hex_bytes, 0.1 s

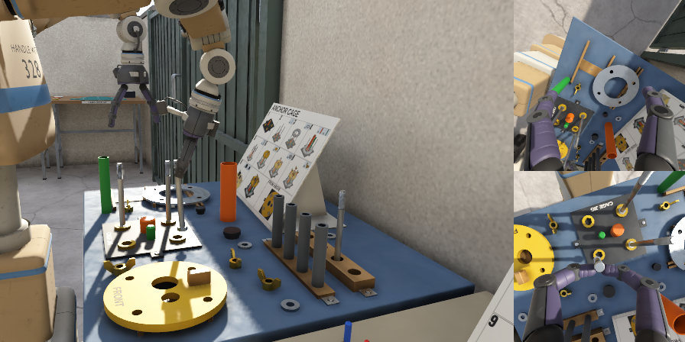R -152 219 815, -32 95 0, -3 -2 100, 5, tips 0 -12 130, 0 10 131. L -330 146 1129, 0 100 0, 61 0 79, 126, tips 0 75 146, 0 -74 147. Base. Camera 367, 1 24 97, 100 -3 0

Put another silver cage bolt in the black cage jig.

80380D80A800800800FFF800800800800800800800800800800800800000800800800800800800800800800
